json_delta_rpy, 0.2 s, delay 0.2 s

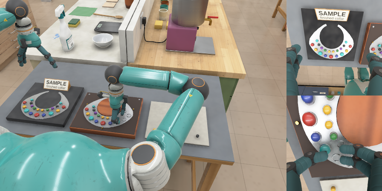R 408 -64 47, -1 0 -100, 100 -5 -1, 20, tips 0 -20 129, 12 17 130, -12 17 130. L 500 304 230, 0 0 -100, 0 -100 0, 126, tips 0 75 145, 12 -74 147, -12 -74 147. Base. Camera -207 -265 757, 73 11 -67, 15 -99 0

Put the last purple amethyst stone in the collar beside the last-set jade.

{"right": {"position": {"x": -2.5, "y": -38.9, "z": 4.4}, "rotation": {"roll": 0.0, "pitch": 0.0, "yaw": 6.1}, "grip": 0.09, "thumb": {"thumb_x": 0.0, "thumb_y": -5.0, "thumb_z": 3.6}, "index": {"index_x": 0.0, "index_y": 5.0, "index_z": 2.5}, "middle": {"middle_x": 0.0, "middle_y": 5.0, "middle_z": 2.5}}}
